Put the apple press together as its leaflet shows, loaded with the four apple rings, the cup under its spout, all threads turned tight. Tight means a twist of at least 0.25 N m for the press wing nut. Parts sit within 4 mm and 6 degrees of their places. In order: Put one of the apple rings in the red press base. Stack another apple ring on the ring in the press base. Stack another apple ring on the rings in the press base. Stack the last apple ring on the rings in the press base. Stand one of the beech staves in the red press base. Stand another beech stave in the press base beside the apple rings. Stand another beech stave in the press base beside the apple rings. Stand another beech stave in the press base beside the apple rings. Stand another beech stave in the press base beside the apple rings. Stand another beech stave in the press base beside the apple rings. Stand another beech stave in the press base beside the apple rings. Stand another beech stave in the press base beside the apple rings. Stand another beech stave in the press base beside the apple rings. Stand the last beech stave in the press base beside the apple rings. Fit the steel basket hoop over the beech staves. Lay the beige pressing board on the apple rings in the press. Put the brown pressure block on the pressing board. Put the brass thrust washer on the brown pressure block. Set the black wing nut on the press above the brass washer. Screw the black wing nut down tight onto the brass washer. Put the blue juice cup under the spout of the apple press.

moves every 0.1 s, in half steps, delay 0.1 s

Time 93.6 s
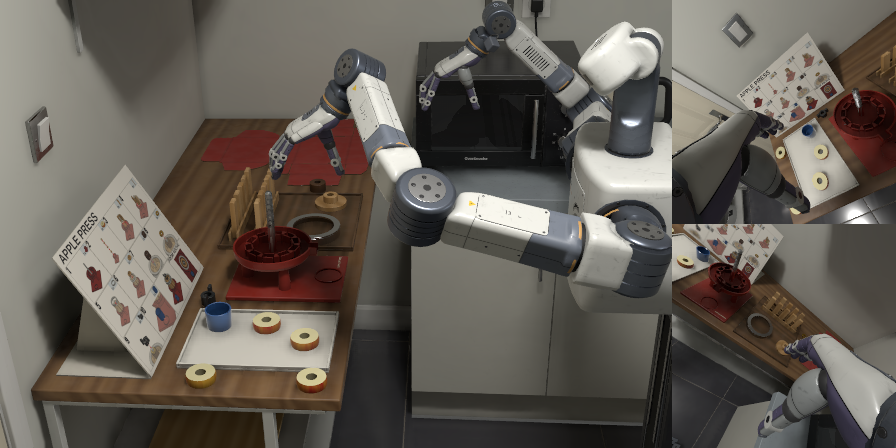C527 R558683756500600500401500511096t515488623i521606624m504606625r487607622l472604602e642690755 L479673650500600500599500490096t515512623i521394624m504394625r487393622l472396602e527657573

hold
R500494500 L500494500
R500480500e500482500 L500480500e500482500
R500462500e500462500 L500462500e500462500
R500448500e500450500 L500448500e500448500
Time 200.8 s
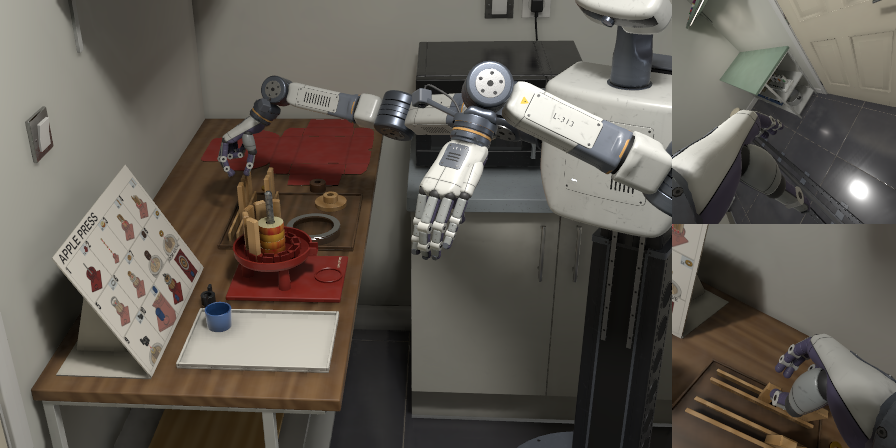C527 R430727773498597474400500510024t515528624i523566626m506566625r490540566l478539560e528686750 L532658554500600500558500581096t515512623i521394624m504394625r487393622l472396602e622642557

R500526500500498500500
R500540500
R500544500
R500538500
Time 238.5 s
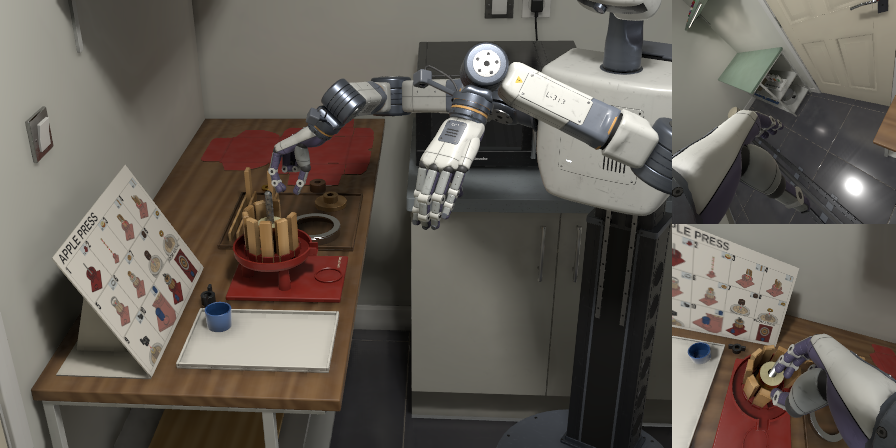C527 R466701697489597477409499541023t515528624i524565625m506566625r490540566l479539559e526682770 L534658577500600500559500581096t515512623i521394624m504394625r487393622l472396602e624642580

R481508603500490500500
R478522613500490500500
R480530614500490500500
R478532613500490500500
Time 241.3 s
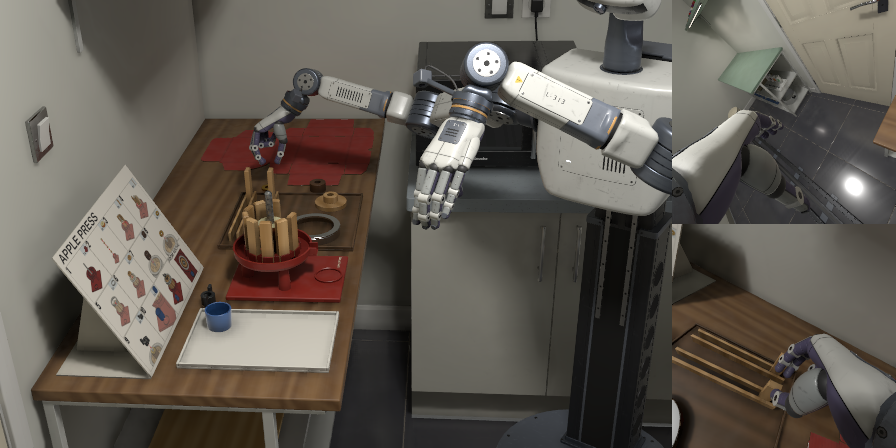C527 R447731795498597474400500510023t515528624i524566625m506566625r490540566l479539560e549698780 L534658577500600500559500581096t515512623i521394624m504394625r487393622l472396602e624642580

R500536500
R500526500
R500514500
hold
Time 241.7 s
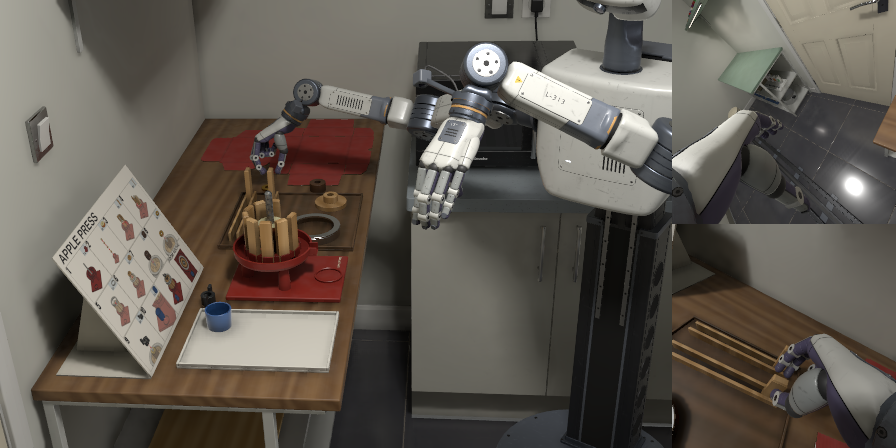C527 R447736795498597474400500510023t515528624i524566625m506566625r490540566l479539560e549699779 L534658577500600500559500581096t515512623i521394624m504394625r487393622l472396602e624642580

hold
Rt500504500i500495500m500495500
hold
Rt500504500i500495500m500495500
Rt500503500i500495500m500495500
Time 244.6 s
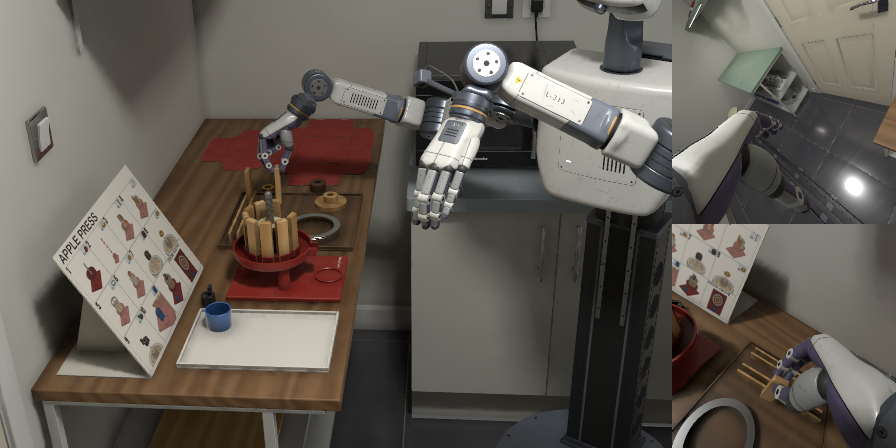C527 R455720757499597475400499498007t515535624i524556625m506556625r490543556l478541551e556702781 L534658577500600500559500581096t515512623i521394624m504394625r487393622l472396602e624642580

R523472389497488500500
R523474386499490498500
R522472387500490500500
R523472386500490500500e472486496
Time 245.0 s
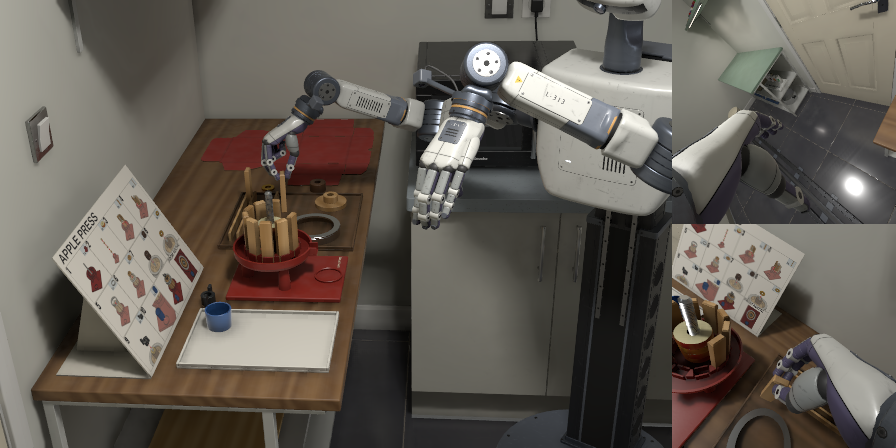C527 R460714735501597475400498491007t515535624i524556625m506556625r490543556l478541551e553702780 L534658577500600500559500581096t515512623i521394624m504394625r487393622l472396602e624642580

R523472389498488501500e468482494
R524472388498488501500e460478491
R523474392498490501500
R520478401500492500500
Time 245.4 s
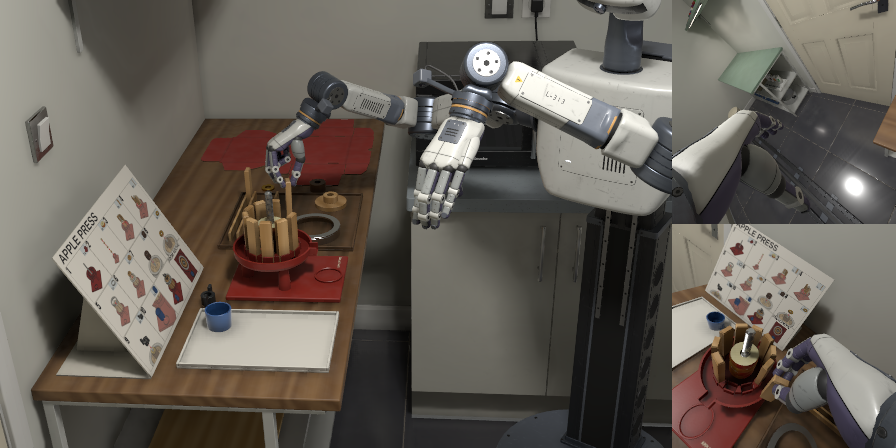C527 R465709713502597474401497484007t515535624i524556625m506556625r490543556l478541551e546698778 L534658577500600500559500581096t515512623i521394624m504394625r487393622l472396602e624642580

R516488422500492500500
R511504446
R507520470
R503528488
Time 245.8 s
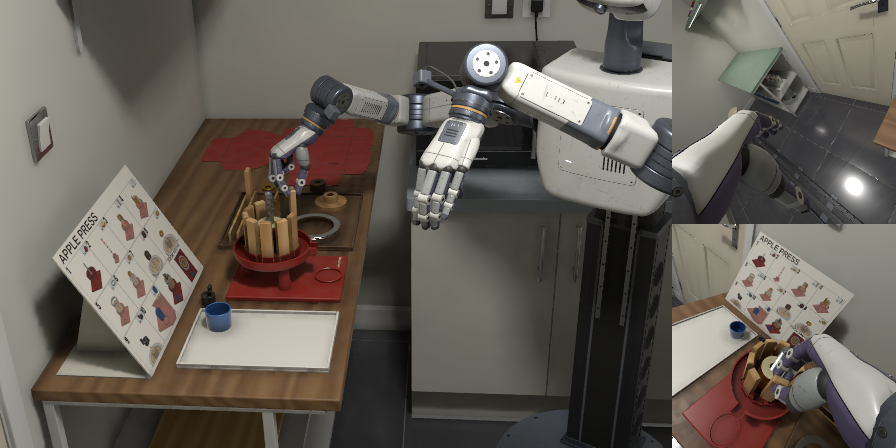C527 R467709701503597475402498480007t515535624i524556625m506556625r490543556l478541551e541695776 L534658577500600500559500581096t515512623i521394624m504394625r487393622l472396602e624642580

R500526497498498501500
R500516500
hold
hold
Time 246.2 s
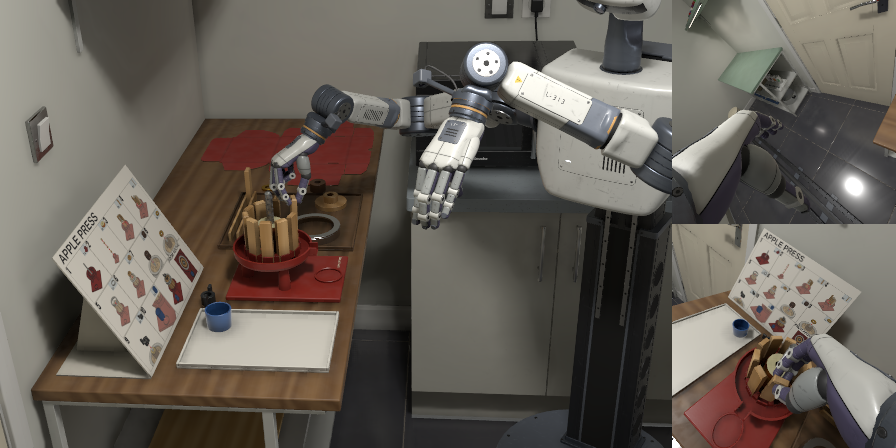C527 R467713701502597474402497479007t515535624i524556625m506556625r490543556l478541551e542697777 L534658577500600500559500581096t515512623i521394624m504394625r487393622l472396602e624642580

R499504498500502497500
R499508498501504494500
R499510498
R499510498
R500512500
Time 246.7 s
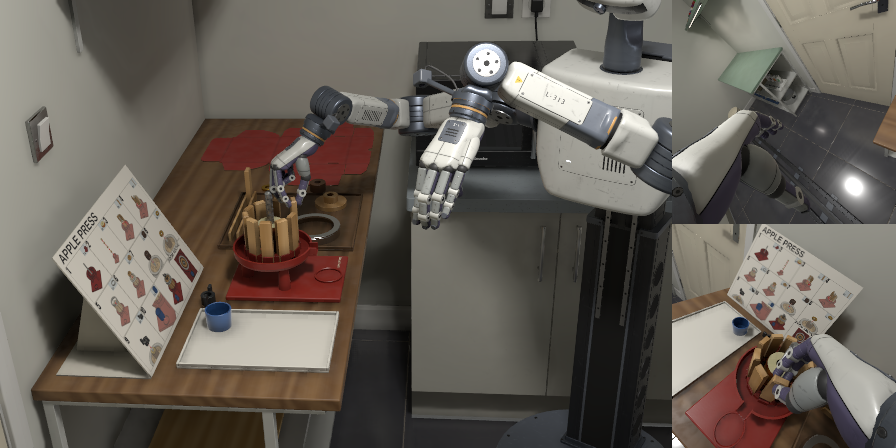C527 R467714700504597475402500481007t515535624i524556625m506556625r490543556l478541551e541696776 L534658577500600500559500581096t515512623i521394624m504394625r487393622l472396602e624642580

R500516500
R500522500e506500505
R500522500
R500516500
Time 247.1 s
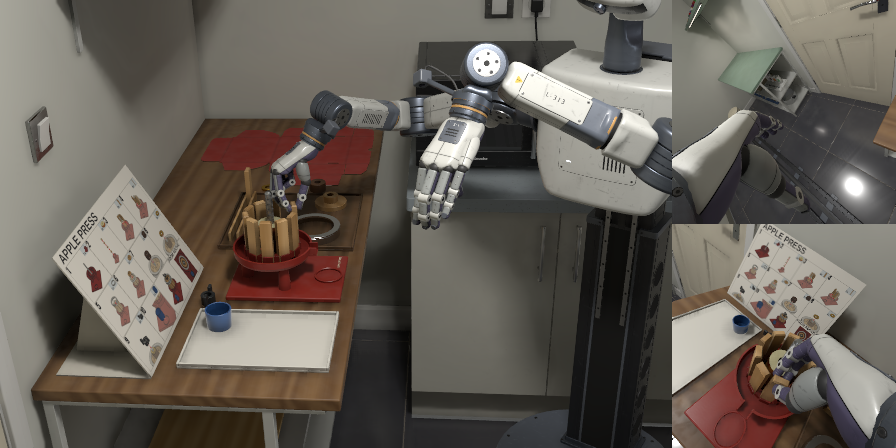C527 R467718700504597475402499481007t515535624i524556625m506556625r490543556l478541551e542697777 L534658577500600500559500581096t515512623i521394624m504394625r487393622l472396602e624642580

hold
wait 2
Rt501512496i499494498m500494497
Rt500501500i500499500m500499500
Rt500498500i500502500m500502500
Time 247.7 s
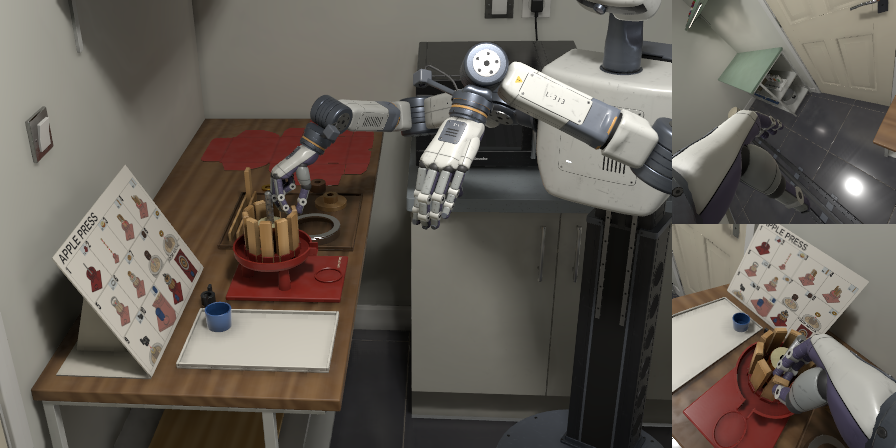C527 R467719700504597475402499481008t515534624i524557626m506557625r490543556l478541551e542697777 L534658577500600500559500581096t515512623i521394624m504394625r487393622l472396602e624642580

Rt500496500i500504500m500504500
Rt500495500i500507500m500507500r500499502l500499501
Ri500506500m500506500r501496504l501498505
Rt500499500r500499505l500499504
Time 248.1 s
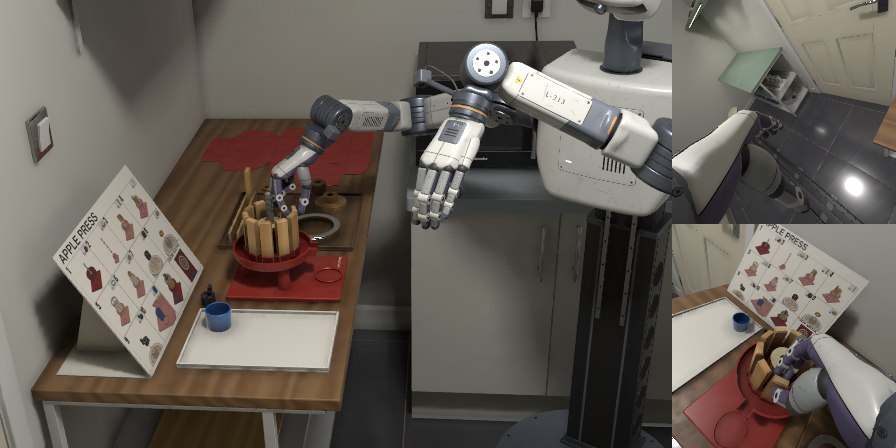C527 R467719700504597475402499481019t515529624i524563626m506563625r490542558l478540552e542697777 L534658577500600500559500581096t515512623i521394624m504394625r487393622l472396602e624642580

Ri500501500m500501500r500499503l500499503
Rr500501505l500499504
Rl501499504
R500492500l501500504
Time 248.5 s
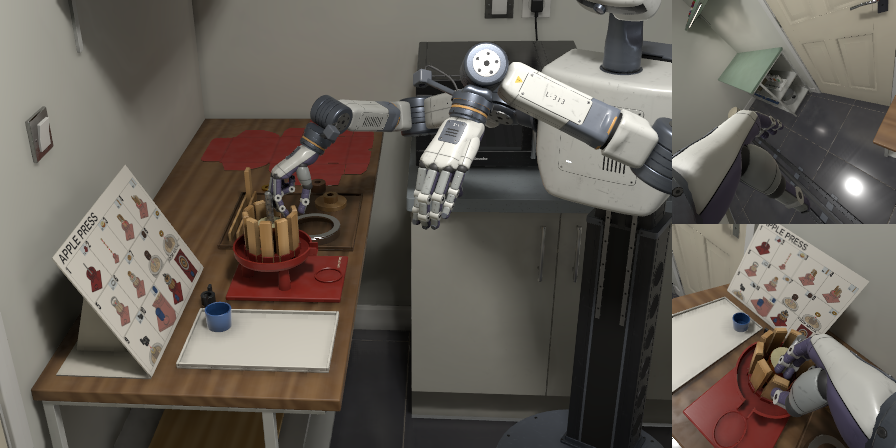C527 R467719700504597475402499481020t515529624i524564626m506564625r490541563l478539558e542697777 L534658577500600500559500581096t515512623i521394624m504394625r487393622l472396602e624642580

R500476500r500500502
R500456500
R501440502r500499501
R497440512t500498501i500502500m500502500r500499501
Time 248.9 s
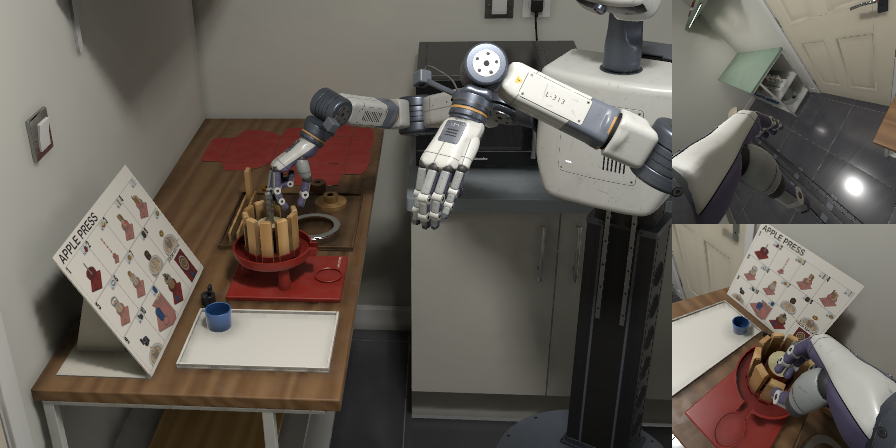C527 R467712701504597474402499481020t515529624i524564626m506564625r490541565l479539560e540695776 L534658577500600500559500581096t515512623i521394624m504394625r487393622l472396602e624642580

R489454529500502500500
R480478556500504500500
R469500582500508500500e526510510
R465516598500508500500e533512513
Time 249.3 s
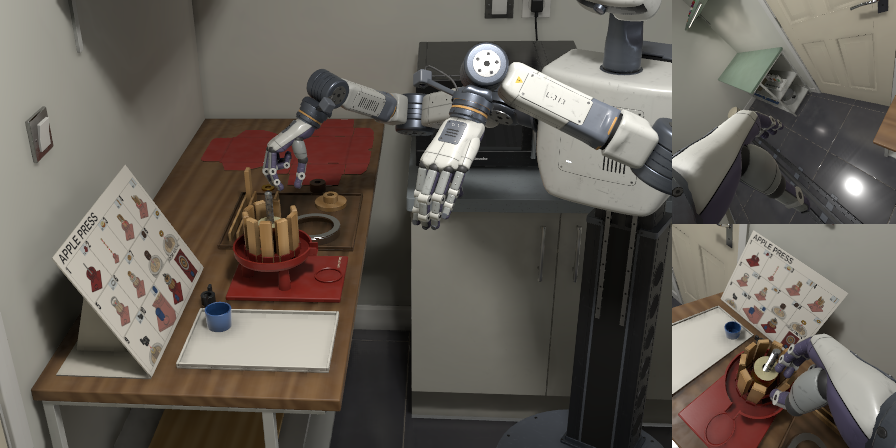C527 R464706710503597474401499484024t514527625i524566626m506566625r490540566l479539560e542696777 L534658577500600500559500581096t515512623i521394624m504394625r487393622l472396602e624642580

R462524605500510500500
R462526605500508500500
R461526606502510499500
R462524605502510499500
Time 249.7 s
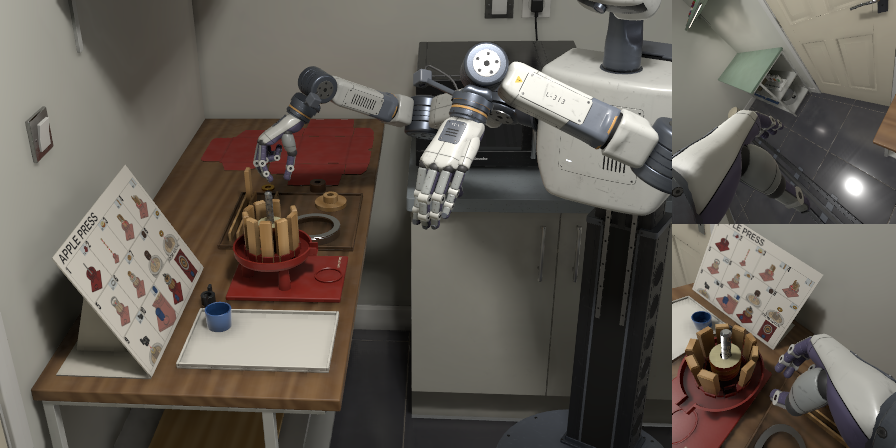C527 R456710731502597474401500489024t514527625i524566626m506566625r490540566l479539560e547699778 L534658577500600500559500581096t515512623i521394624m504394625r487393622l472396602e624642580

R464526604500510500500
R462524605501510502500e506498505
R462524605501510502500e501494504
R464524604501510502500e494492502
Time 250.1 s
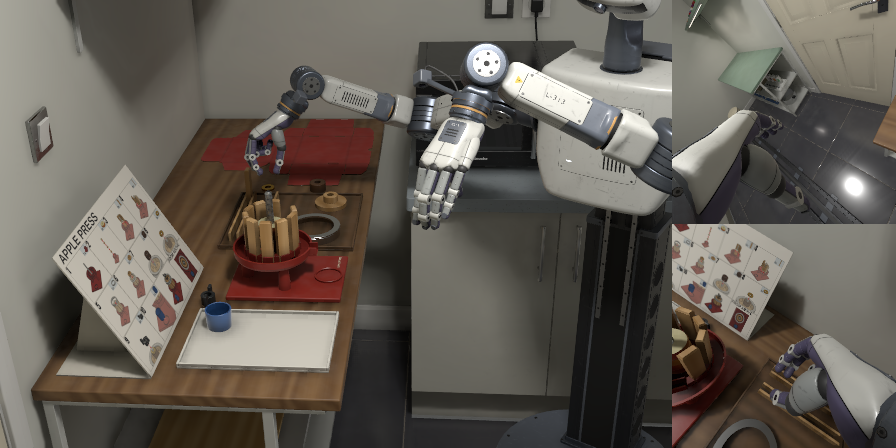C527 R449715751501597474400500496024t514527625i524566626m506566625r490540566l479539560e548699779 L534658577500600500559500581096t515512623i521394624m504394625r487393622l472396602e624642580

R463524602500508500500e486490498
R461524603500508500500e479484496
R461524603502510499500
R462524605501510502500
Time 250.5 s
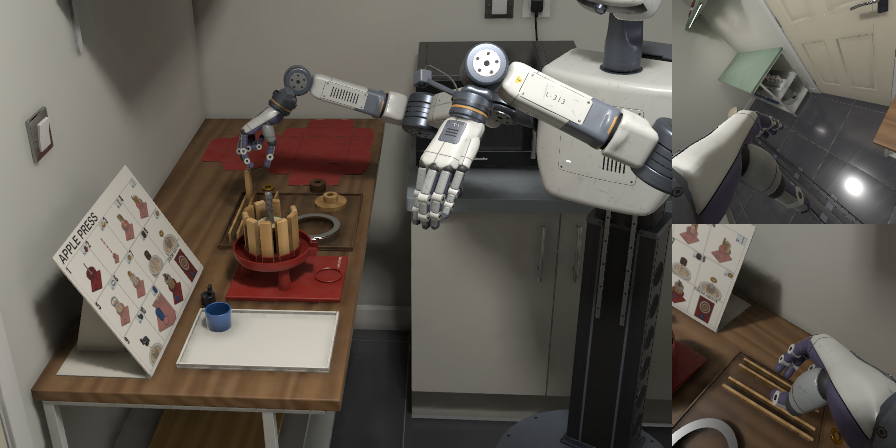C527 R441720771500596473400500502024t514527625i524566626m506566625r490540566l479539560e544696778 L534658577500600500559500581096t515512623i521394624m504394625r487393622l472396602e624642580

R464524604501510502500
R465524598501510502500
R468520583503508500500
R474516565503506500500
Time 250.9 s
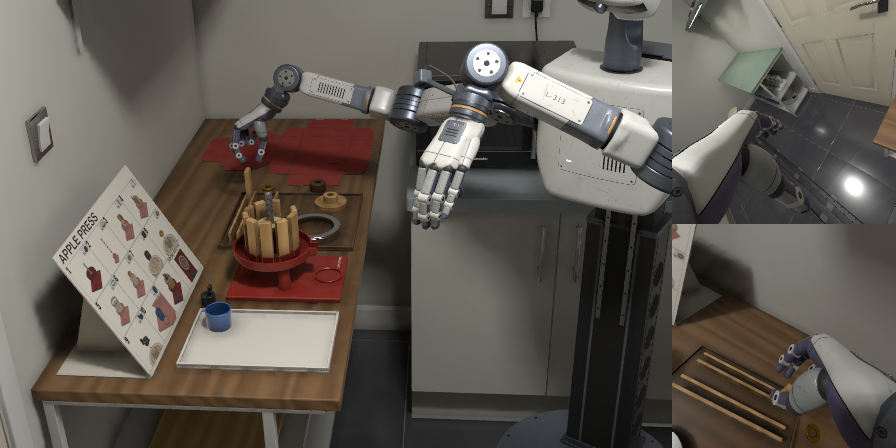C527 R435725790498596473400500508024t514527625i524566626m506566625r490540566l479539560e535690775 L534658577500600500559500581096t515512623i521394624m504394625r487393622l472396602e624642580

R483514543
R490510523
hold
R498500501500502500500
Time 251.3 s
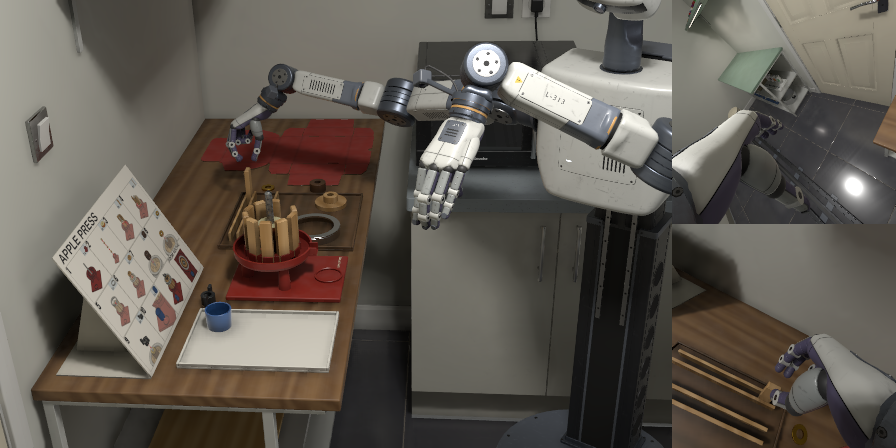C527 R432727796498597474400500509024t514527625i524566626m506566625r490540566l479539560e530686773 L534658577500600500559500581096t515512623i521394624m504394625r487393622l472396602e624642580

hold
hold
R500512500500498500500
R499526498
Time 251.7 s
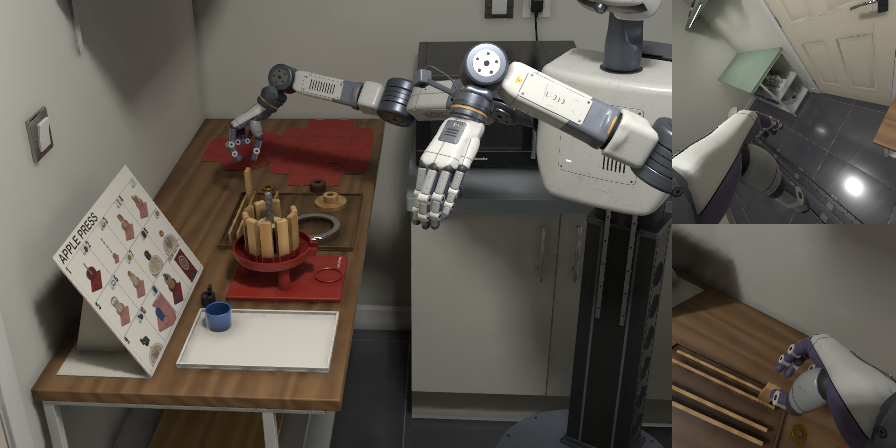C527 R432727796498597474400500510024t514527625i524566626m506566625r490540566l479539560e530686773 L534658577500600500559500581096t515512623i521394624m504394625r487393622l472396602e624642580

R499540498
R500542500
R501538502
R500526500
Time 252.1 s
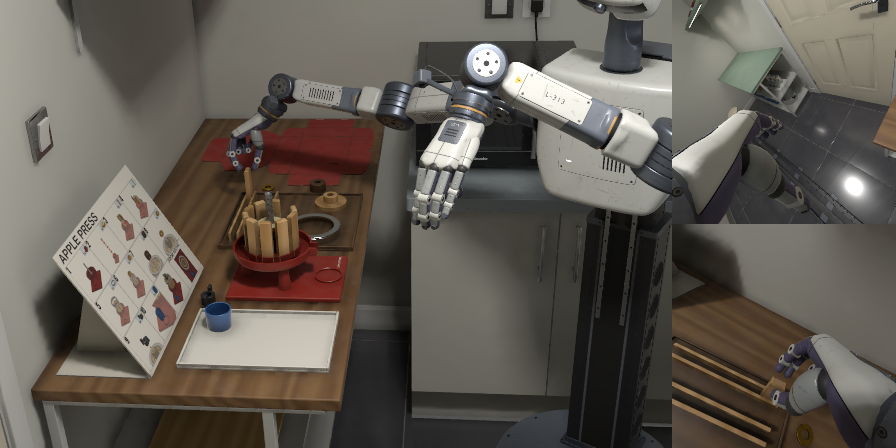C527 R432735796498596474400500509024t514527625i524566626m506566625r490540566l479539560e530688771 L534658577500600500559500581096t515512623i521394624m504394625r487393622l472396602e624642580

hold
hold
R500500500
Rt501507500i500494500m500495500
hold
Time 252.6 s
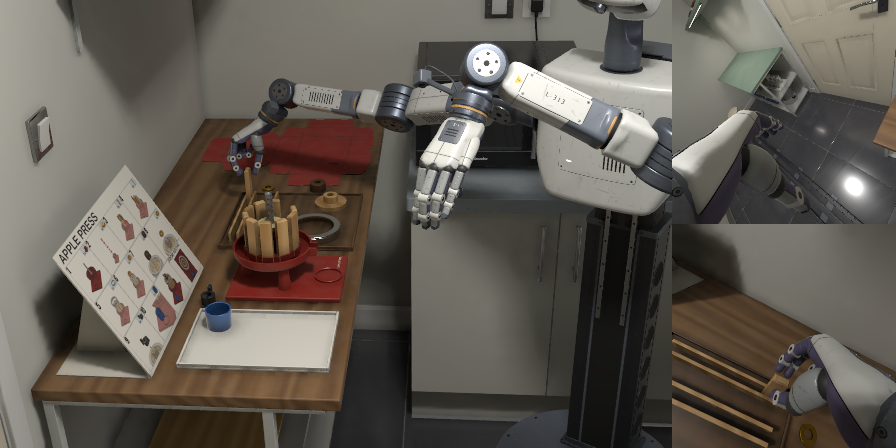C527 R432737796498596474400500509022t515529625i524565626m506565625r490540566l479539560e529689771 L534658577500600500559500581096t515512623i521394624m504394625r487393622l472396602e624642580

Rt500507500i500494500m500495500
Rt500507500i500494500m500495500
Rt500506500i500494500m500495500
Rt500501499i500498499m500497499
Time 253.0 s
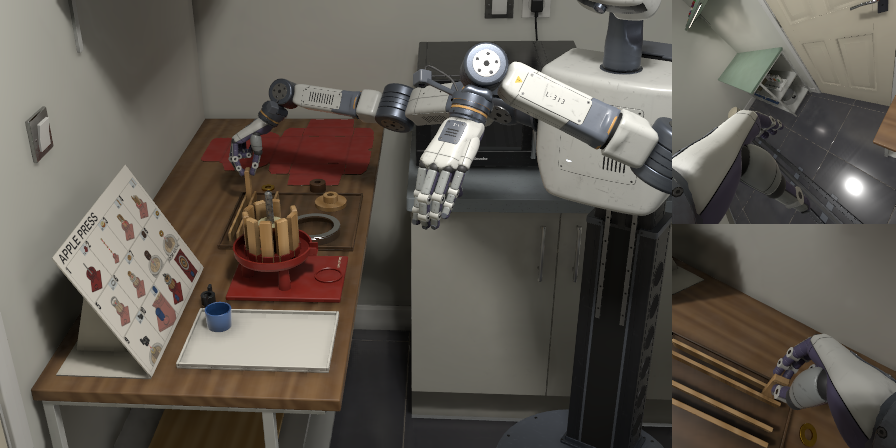C527 R432737796498596474400500509009t515535626i524558626m506560626r490540566l479539560e529689771 L534658577500600500559500581096t515512623i521394624m504394625r487393622l472396602e624642580

Rt501512496i499495498m500496498r500500499l500500499
Rt502522491i498491496m500492495r500500497l500500497
Rt503529488i497487495m500489494l501500497
Rt503527488r500500497
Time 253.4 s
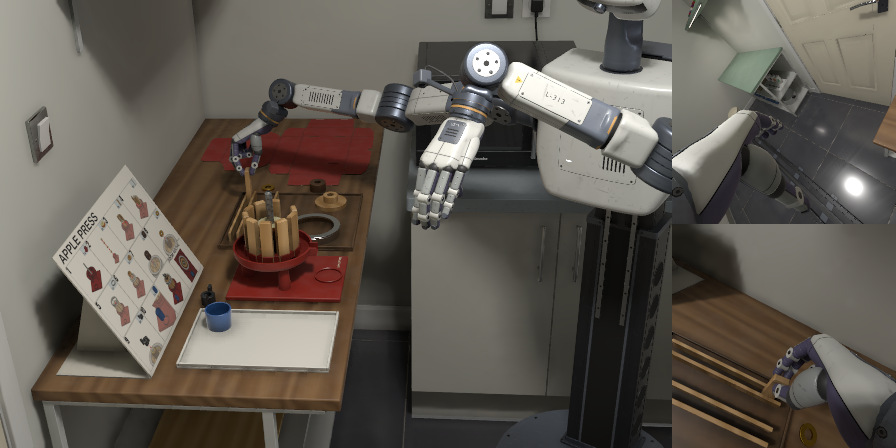C527 R432737796498596474400500509007t515537624i524558626m507559625r490540564l479539557e529689771 L534658577500600500559500581096t515512623i521394624m504394625r487393622l472396602e624642580

Rt503526489i497486495r500500497l501501498
Rm499488495l500500498
Rr500500497l500500498
Rr500500497l500500498
hold
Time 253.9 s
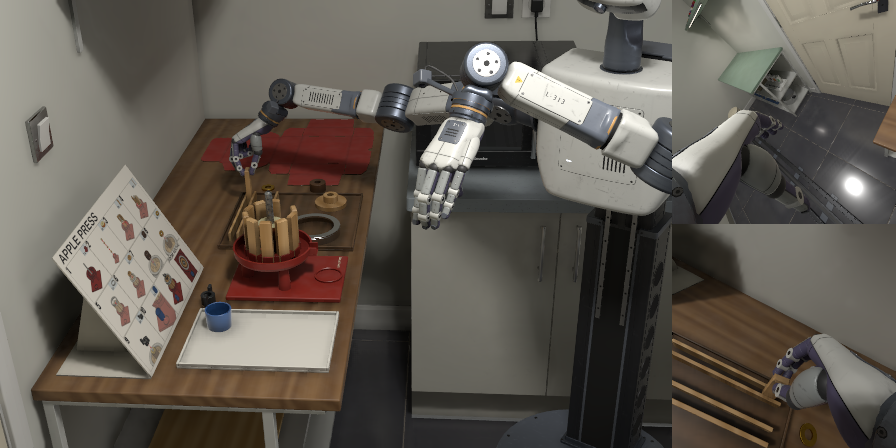C527 R432737796498596474400500509007t515537624i524557626m507559625r490540560l479540555e529689771 L534658577500600500559500581096t515512623i521394624m504394625r487393622l472396602e624642580

R500496500t504526489m498488494r500501497l500501498
R502480499
R502460496500498500500
R507450482502494499500r499501499l500501499
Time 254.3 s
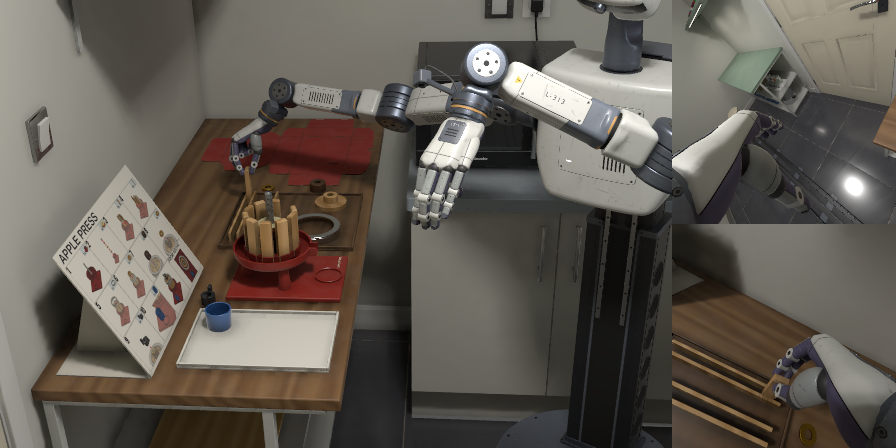C527 R432734796498596474400500509007t515537625i524558626m506559625r490541557l479541552e530688772 L534658577500600500559500581096t515512623i521394624m504394625r487393622l472396602e624642580

R513448465500488500500
R521452439500482500500e538514523
R528454418498476501500r500502499l500501499
R532454404500472500500
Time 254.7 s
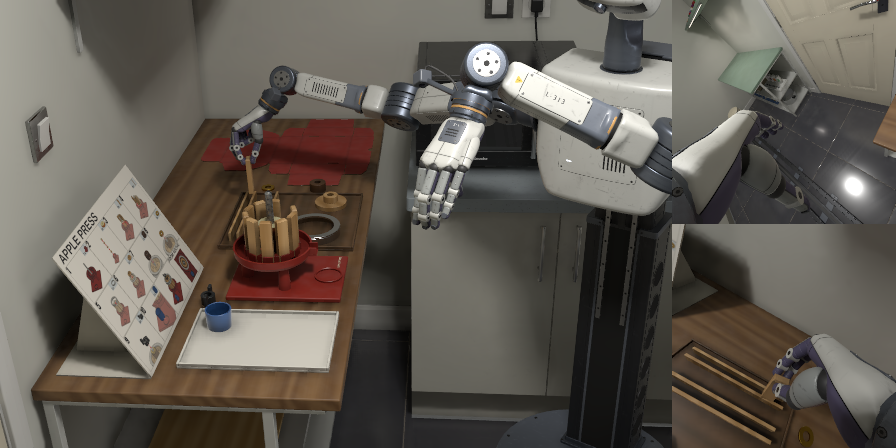C527 R435725788500597474400500500007t515537625i524558626m506559625r490542557l478541552e536690776 L534658577500600500559500581096t515512623i521394624m504394625r487393622l472396602e624642580

R535452402498470501500
R533452402497470500500
R533454402497470500500
R533454402497470500500
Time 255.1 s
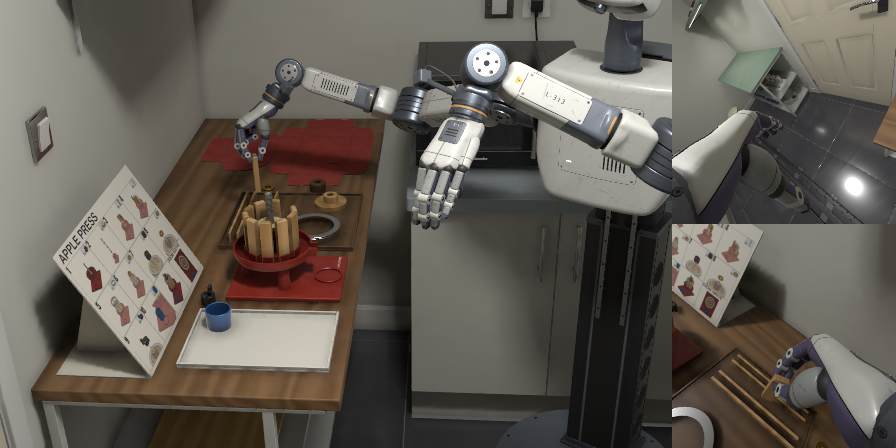C527 R442715769504597475402499481007t515537625i524558626m506559625r490543556l478542551e540694777 L534658577500600500559500581096t515512623i521394624m504394625r487393622l472396602e624642580

R533454402497470500500
R534452400498470501500e494496499
R531452400498470501500e492490499
R533452402500470500500
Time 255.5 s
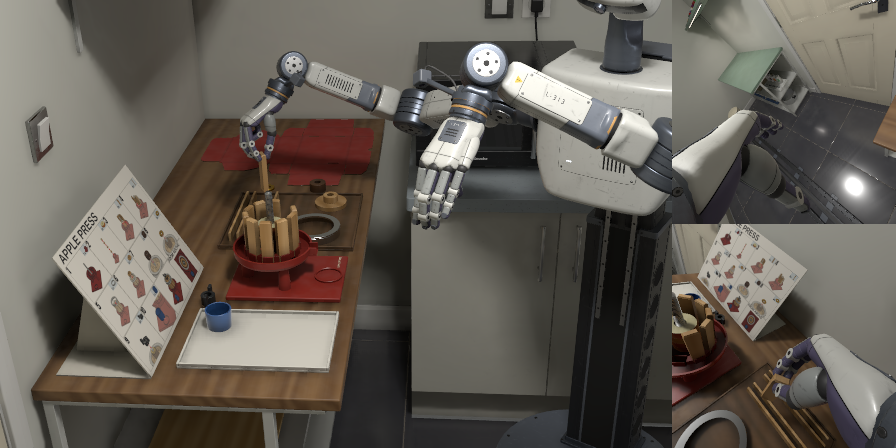C527 R449706750508597476408498462007t515537625i524558626m506559625r490543556l478542551e540693777 L534658577500600500559500581096t515512623i521394624m504394625r487393622l472396602e624642580

R533452402499470498500
R533452402497470500500
R531452400497470500500
R533454402498470501500
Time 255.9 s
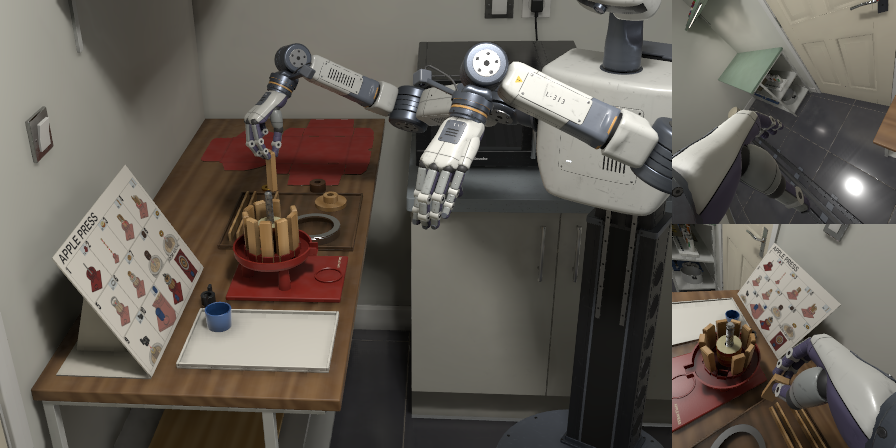C527 R455697730513597477417498444007t515537625i524558626m506559625r490543556l478542551e536691775 L534658577500600500559500581096t515512623i521394624m504394625r487393622l472396602e624642580

R532460404498472501500
R529480417500476500500e478478491
R523506432499480498500e489488496
R516544455499486498500e505504504
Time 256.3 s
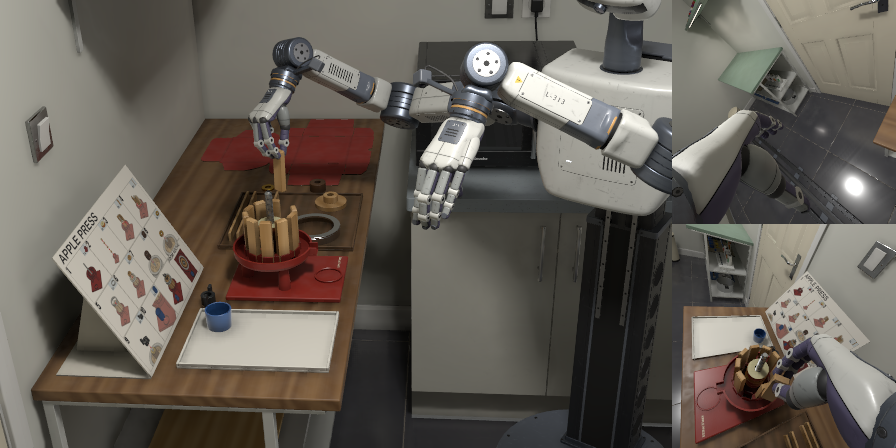C527 R461691713516597480428498430007t515537625i524558626m506559625r490543556l478542551e531687773 L534658577500600500559500581096t515512623i521394624m504394625r487393622l472396602e624642580

R509572473497492500500e518520507
R504588489
R500586497
R500566500
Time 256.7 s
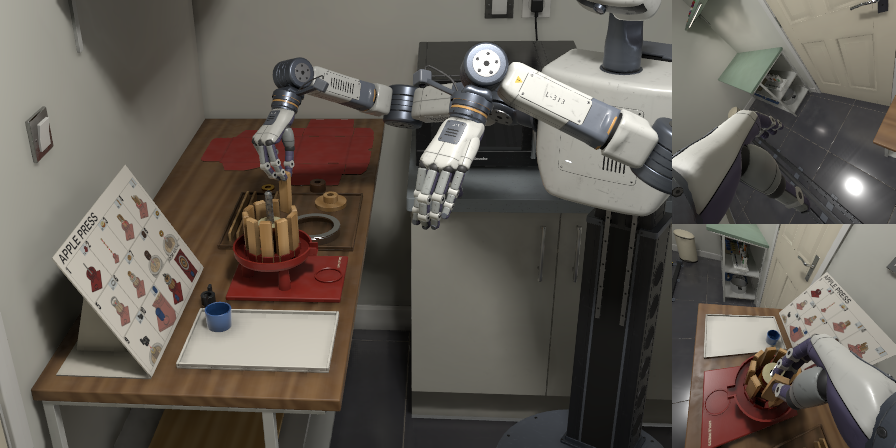C527 R463705708518596480432498427007t515537625i524558626m506559625r490543556l478542551e535691774 L534658577500600500559500581096t515512623i521394624m504394625r487393622l472396602e624642580

R500544500
R500522500
hold
hold
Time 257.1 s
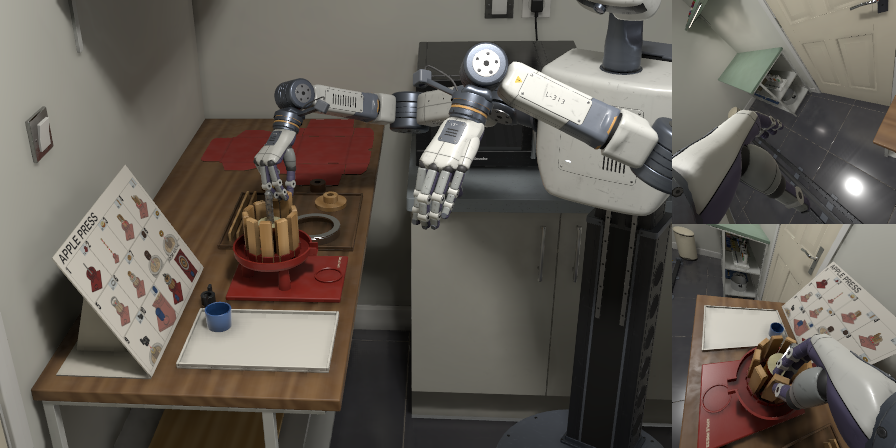C527 R463713708518596480432497427007t515537625i524558626m506559625r490543556l478542551e537693775 L534658577500600500559500581096t515512623i521394624m504394625r487393622l472396602e624642580

hold
R500502500500506500500
R501506502499510498500
R503510500499510498500
R501512502
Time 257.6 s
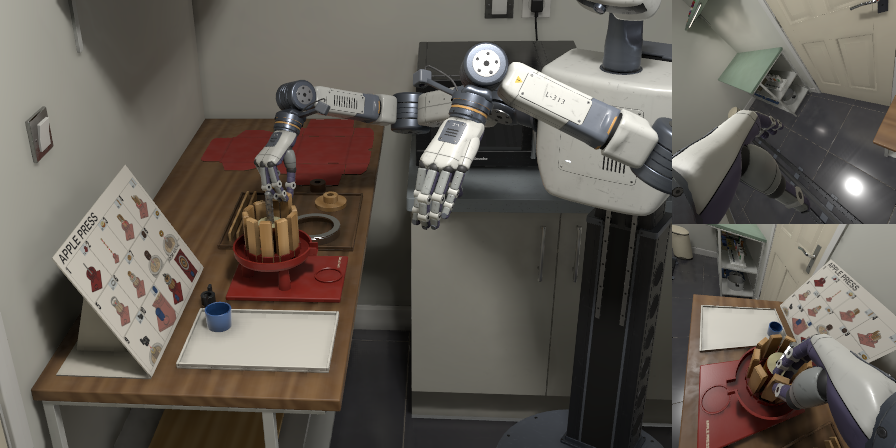C527 R463714708517596479429497430007t515537625i524558626m506559625r490543556l478542551e538694775 L534658577500600500559500581096t515512623i521394624m504394625r487393622l472396602e624642580

R500514500
R500518500i496486494m500489495
R500522500
R500522500
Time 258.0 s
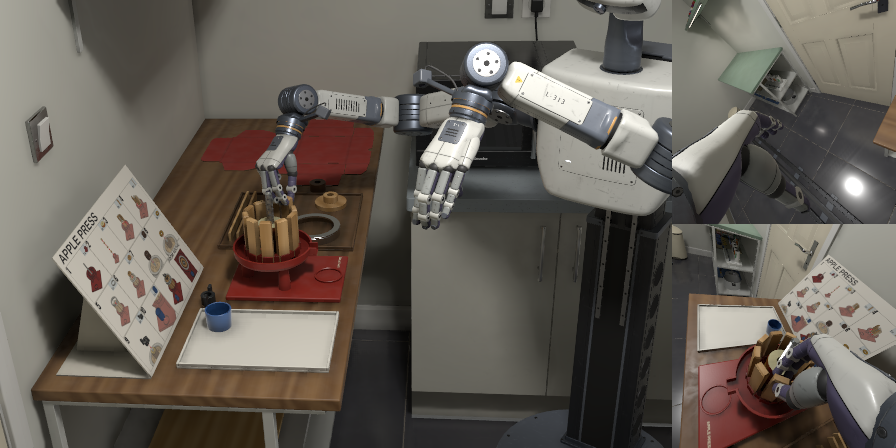C527 R463717708517596478428497431007t515537625i523558626m507559625r490543556l478542551e539696775 L534658577500600500559500581096t515512623i521394624m504394625r487393622l472396602e624642580

R500514500
R500506500
hold
hold
Rt502513496i500492498m499494498
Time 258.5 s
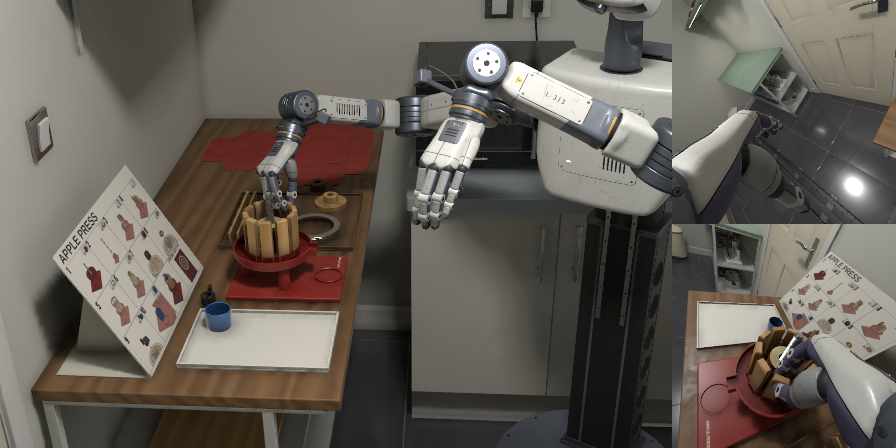C527 R463719708517596478428497430007t515536625i523558626m507559625r490543556l478542551e539696775 L534658577500600500559500581096t515512623i521394624m504394625r487393622l472396602e624642580

Rt500499500i500499500m500499500
Rt500498500i500502500m500502500
Rt500496500i499504500m500504500
Rt500494499i500507499m500507499r500499502l500499501
Rm500506500r500497504l501498505
Rt500497500i501502500m500501500r500499505l500499503
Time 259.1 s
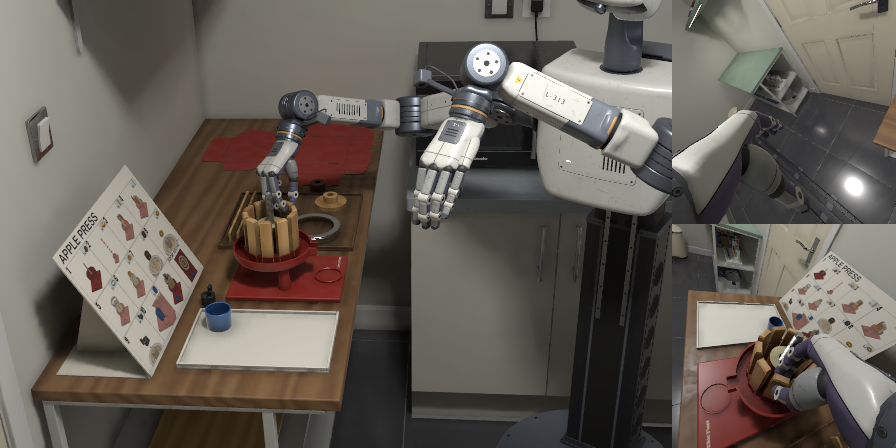C527 R463719708517596478428497430018t515531624i523563625m507564625r490543557l478542551e539696775 L534658577500600500559500581096t515512623i521394624m504394625r487393622l472396602e624642580

Rr500499503l501498505
Rr500501504l500500503
hold
R500494500r500501503l500500502e498490504
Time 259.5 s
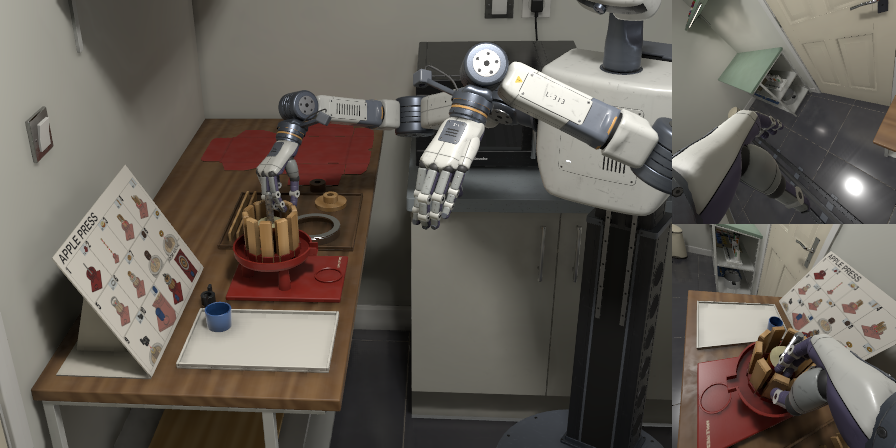C527 R463719708517596478428497430020t515529625i524564626m507564625r490541562l478540557e539696775 L534658577500600500559500581096t515512623i521394624m504394625r487393622l472396602e624642580

R500482500r500500502
R500464500
R500446500r500499501l501500501
R499436498r500499501
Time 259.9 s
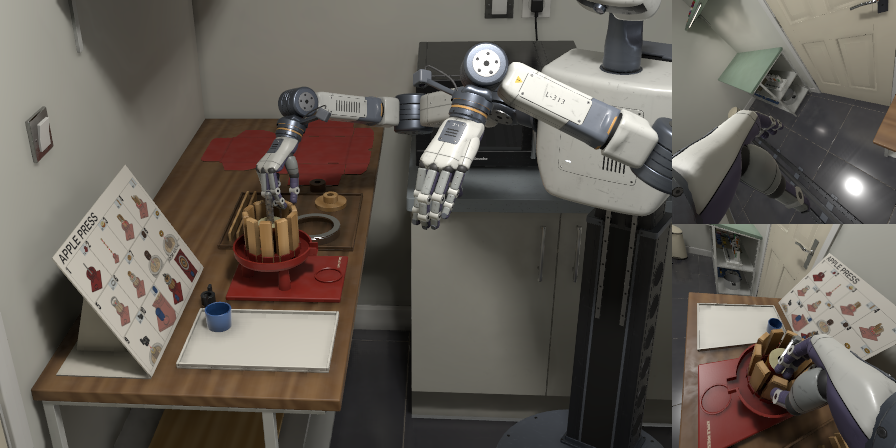C527 R463715708517596478428497431020t515529625i524564626m507564625r490542564l478540558e538694775 L534658577500600500559500581096t515512623i521394624m504394625r487393622l472396602e624642580

R499434498l500499501
R500444500r500499501l500499501
R500458500
R500476500
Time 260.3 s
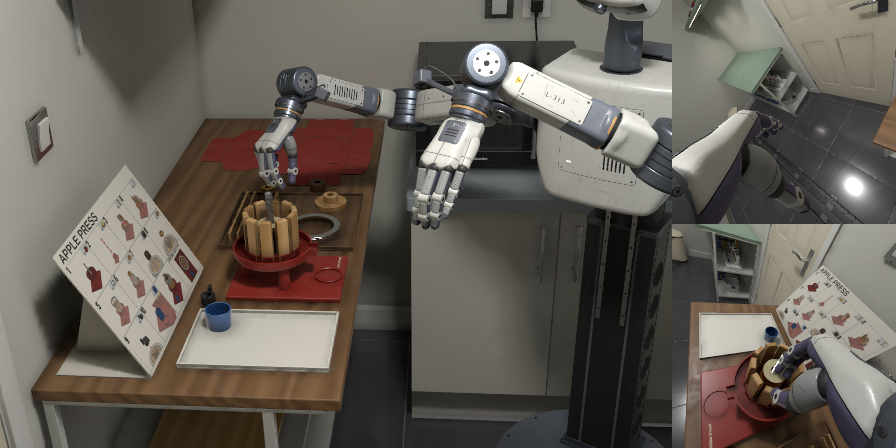C527 R463703708517596478428497431020t515529625i524564626m507564625r490540566l478539560e535691774 L534658577500600500559500581096t515512623i521394624m504394625r487393622l472396602e624642580

R500488500
hold
hold
hold
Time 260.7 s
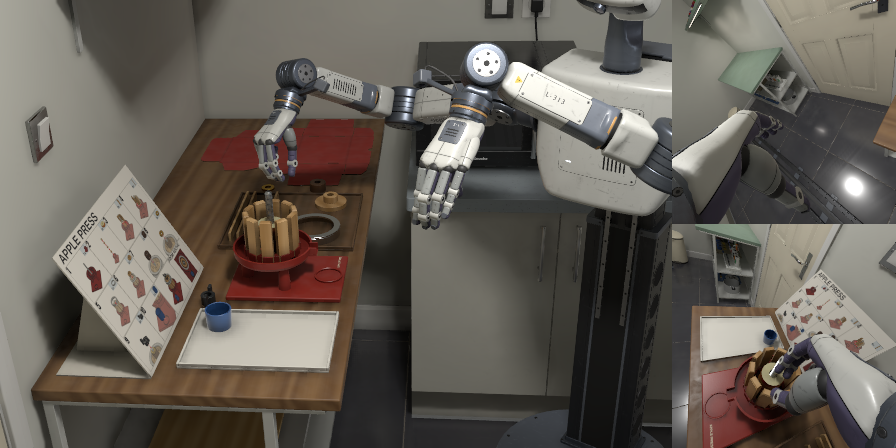C527 R463700708517596478428497430020t515529625i524564626m507564625r490540566l479539560e534690774 L534658577500600500559500581096t515512623i521394624m504394625r487393622l472396602e624642580

Rt500499500i500502500m499501500
Rt500491502i500512502m499507502r500499505l501500501
Rt500476502i499525502m499521503r499501525l501497513
Rt500465499i498535499m499531502r496526550l499509537
Rt500468497m498533499r497557550l495542547
Rt500479496i498518496m498523497r498559530l491562531
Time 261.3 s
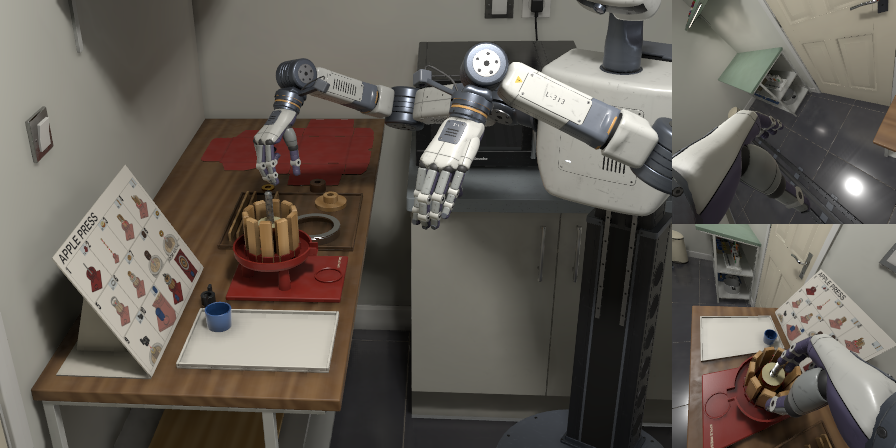C527 R463701708517596478428497430074t515502626i522594627m506589628r488549605l479539586e534690774 L534658577500600500559500581096t515512623i521394624m504394625r487393622l472396602e624642580

Rr500544506l491555507
Rm500505499l498529493
Rr500509498l501511494
Rm500501500
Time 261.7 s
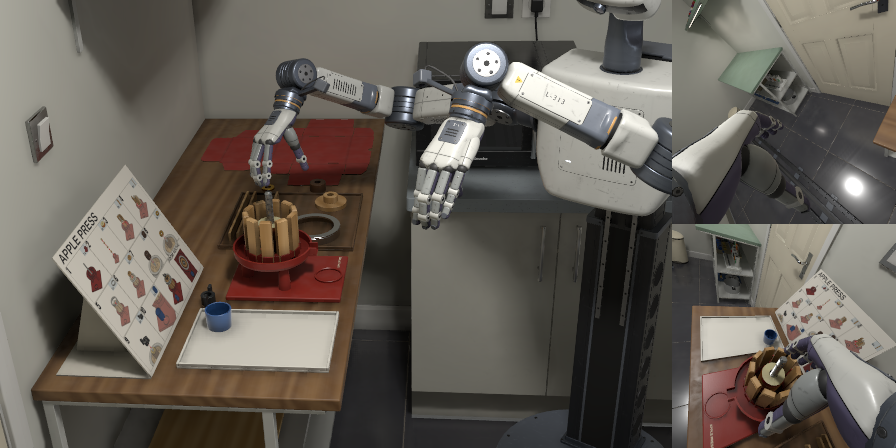C527 R463701708517596478428497430096t515488623i521606624m504606626r487604622l471600605e534690774 L534658577500600500559500581096t515512623i521394624m504394625r487393622l472396602e624642580

R501502502t500514502i500486502m500491500r500491500l500491504
R505506509500502500500t500517502i500484502m500488500r500487500l500489505
R513516523502506503500i500486501m500489500r500488500l500488504
R523536543505510506500t500510500i500491500m500489500r500488500l500488501e550530522
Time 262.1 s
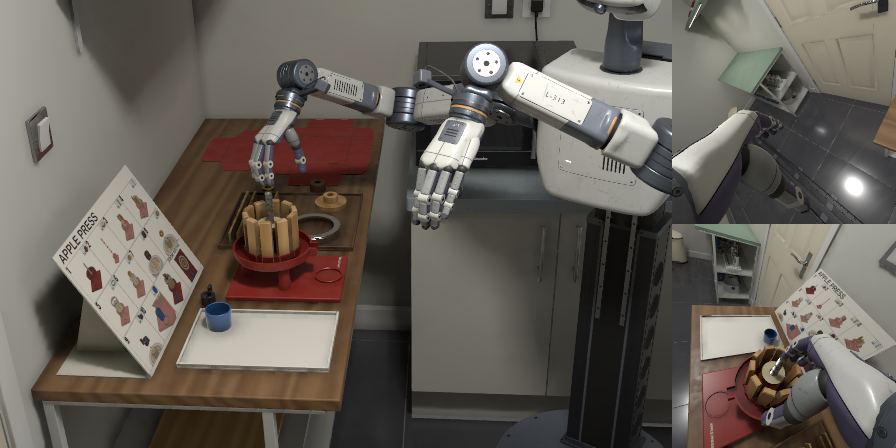C527 R464702710516596479427497431076t515503625i521591626m504596626r487594621l473590609e536692775 L534658577500600500559500581096t515512623i521394624m504394625r487393622l472396602e624642580

R535556562507514510500t500509500i500491500m500488500r500488500l500489500
R542568574507516510500t500510500i500491500m500488500r500488500l500489500
R544572580507516512500t500510500i500491500m500488500r500488500l500495500
R545576581507518512500t500509500i500489500m500488500r500488500l500495500
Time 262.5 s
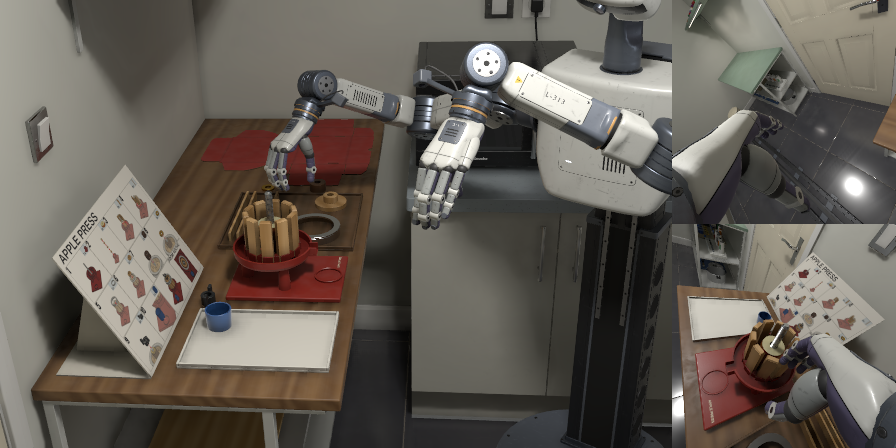C527 R471714723508598482421495439053t515514625i521580626m504582626r487580622l473576609e552702780 L534658577500600500559500581096t515512623i521394624m504394625r487393622l472396602e624642580

R545578581510518513500t500509499i500494499m500489499r500495500l500497500
R545578581509518511500t500503499i500493499m500494499r500495500e610538506
R544576580509516511500t500504500m500496500
R545578581509518511500t500501500i500498500m499500500
